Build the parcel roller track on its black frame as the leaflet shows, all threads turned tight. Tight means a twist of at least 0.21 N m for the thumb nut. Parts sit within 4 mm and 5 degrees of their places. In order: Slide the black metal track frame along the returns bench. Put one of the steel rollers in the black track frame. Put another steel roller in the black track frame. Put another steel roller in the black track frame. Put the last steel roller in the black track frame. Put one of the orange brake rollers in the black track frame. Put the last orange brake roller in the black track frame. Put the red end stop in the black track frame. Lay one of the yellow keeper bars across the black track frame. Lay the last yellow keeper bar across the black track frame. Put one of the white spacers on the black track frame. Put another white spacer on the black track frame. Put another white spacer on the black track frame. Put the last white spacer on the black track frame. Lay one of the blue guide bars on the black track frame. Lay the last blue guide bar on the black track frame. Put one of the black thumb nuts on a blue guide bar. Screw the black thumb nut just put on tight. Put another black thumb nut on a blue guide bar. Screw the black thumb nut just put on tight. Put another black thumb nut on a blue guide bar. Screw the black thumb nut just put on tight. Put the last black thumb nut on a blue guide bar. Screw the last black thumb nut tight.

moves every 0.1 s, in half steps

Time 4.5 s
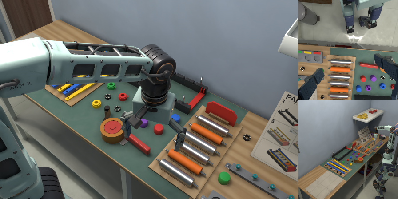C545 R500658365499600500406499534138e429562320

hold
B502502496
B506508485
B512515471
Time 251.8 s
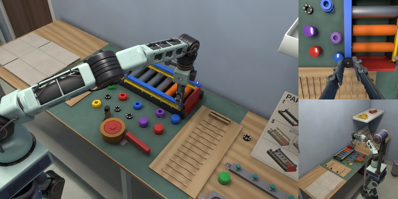C545 R536706459499600501550499586027e466623407

R498498498500616500500
R498498500500618500500
R498498500500610500500
R498498500500570500500
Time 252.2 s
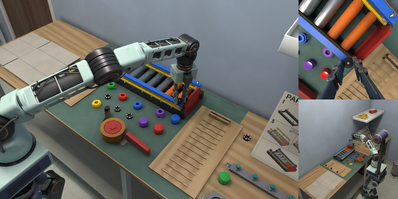C545 R536706458499600501597501526027e465622409

hold
R498498500500510502500
hold
hold
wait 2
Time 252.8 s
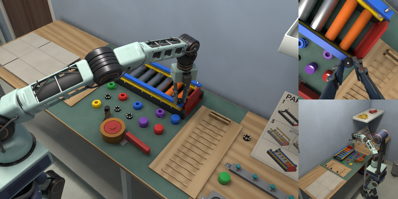C545 R536706458499600501598501521027e465622409

R498498500500532500500
R498498500500556500500e500498502
R498498498500544500500
hold
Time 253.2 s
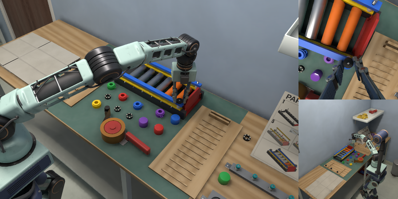C545 R536706459499600501600501496029e464621409

hold
hold
R498498500498504502511
hold
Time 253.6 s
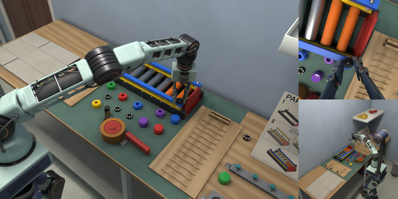C545 R536706459499600501600501494029e464622409

R498498500500502500500
hold
R502500498
hold
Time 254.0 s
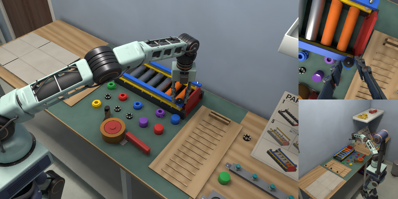C545 R536706458499600501600501493040e464622409

hold
hold
R498492502
R494480502500496500500
R484460506500488500500
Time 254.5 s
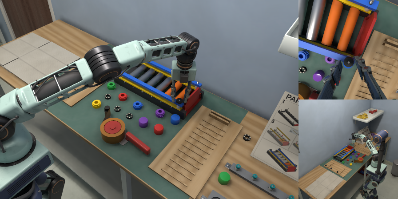C545 R535704459499600501600501494040e464621409

R472444513500480500500
R455432523500468500500
R441428530500460500500
R431432536500454500500e470442489
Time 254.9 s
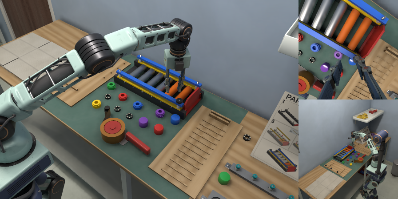C545 R526690463499600501599501516040e459609408

R425444538500452502500e472450491
R419464540498452502500e472456495
R413480543498454502500
R407492547500454502500
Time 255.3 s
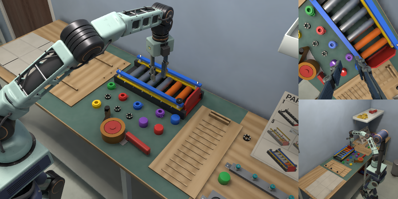C545 R509681472499600500586501550040e452598407

R405498549500454502500
R405500549500452502500e478478505
R405500549500452502500e480482505
R405500547500454500500e480484511
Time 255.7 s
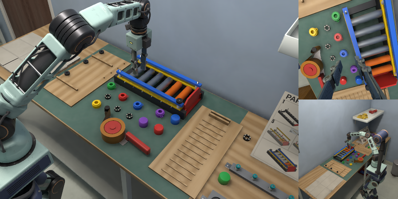C545 R488681483499600500563501578040e447592408

R403500549500454500500
R405500549500454502500
R405500549500452502500
R407500549500454502500e487500524
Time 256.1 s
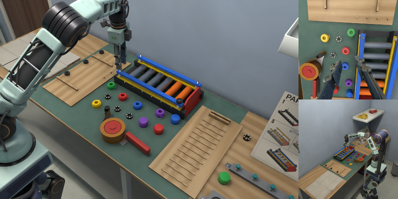C545 R467681493499600500531501595040e442590412

R403502549500454502500e489504526
R405502549500452502500e487506530
R403502549500452502500e485506534
R405506549500452500500e487512538
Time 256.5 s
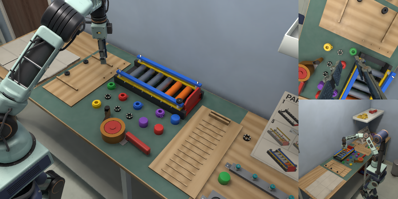C545 R446681504499600499496501600040e439591419

R409516547500454500500
R413530545500454502500
R417544543502454502500
R421556540502452502500e495536548
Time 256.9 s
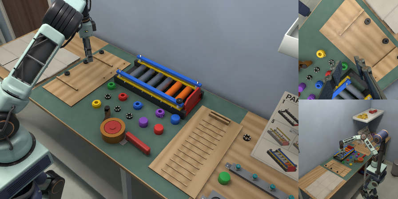C545 R427687514499600499461500592040e436595430

R423560540500452500500e494544552
R425562540500454500500e488546556
R421564540502454500500e482546557
R421564538502452502500
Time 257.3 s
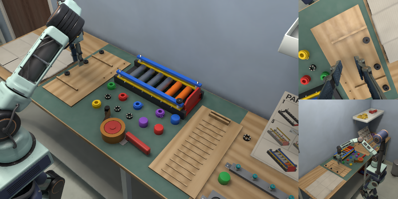C545 R410701523499600499431500573040e433605442

R425562538500454502500
R429558536500456500500
R435552534502460500500
R453536523502472500500
